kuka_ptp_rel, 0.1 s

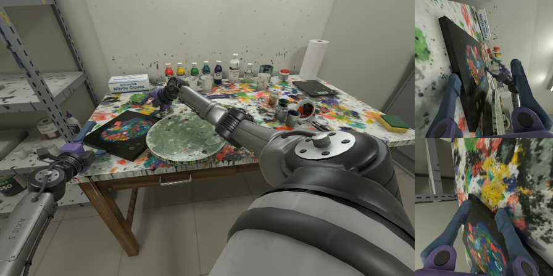R joints 56 39 -25 44 -106 51 52, 746 -501 802, 78 24 -58, -58 -12 -81, 49. L joints 54 -18 -45 38 -88 15 23, 675 -231 827, 57 -81 -11, 5 -10 99, 100. Torso joints 100. Camera 90 -69 1202, 47 -64 -61, -81 -59 0

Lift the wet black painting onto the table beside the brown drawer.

R: PTP_REL {A1 0.47, A2 -0.09, A3 0.12, A4 -1.01, A5 0.32, A6 0.12, A7 -0.92}
R: GRIP(49.6)
L: PTP_REL {A1 -0.27, A2 0.96, A3 -1.01, A4 1.46, A5 -1.16, A6 -0.25, A7 2.25}
L: GRIP(100.0)
